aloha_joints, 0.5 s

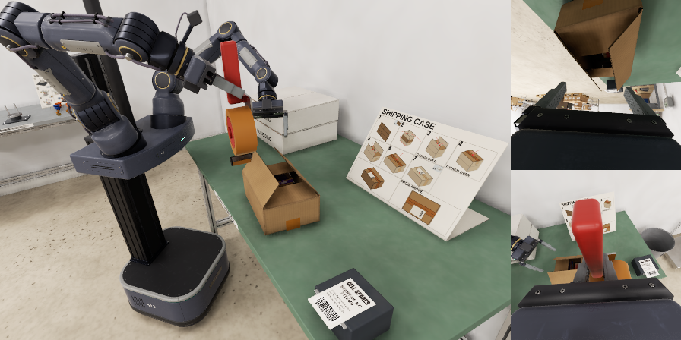R joints 43 26 43 76 6 44 -56, 627 -293 465, 66 48 -58, 59 -81 -1, 22. L joints 14 55 34 83 -9 33 115, 589 -3 239, 20 -68 -71, 96 28 0, 110. Torso joints 585. Base. Camera 914 -899 621, -35 81 -48, 93 35 -9
[0.245, 0.961, 0.591, 1.457, -0.156, 0.569, 1.998, 1.00, 0.757, 0.447, 0.746, 1.334, 0.105, 0.773, -0.982, 0.20, 0.585, 0.000, 0.000, 0.000]

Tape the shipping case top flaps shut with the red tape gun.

[0.278, 1.099, 0.555, 1.469, -0.169, 0.449, 1.907, 1.00, 0.671, 0.721, 0.679, 1.189, 0.019, 0.675, -1.060, 0.00, 0.585, 0.000, 0.000, -0.001]
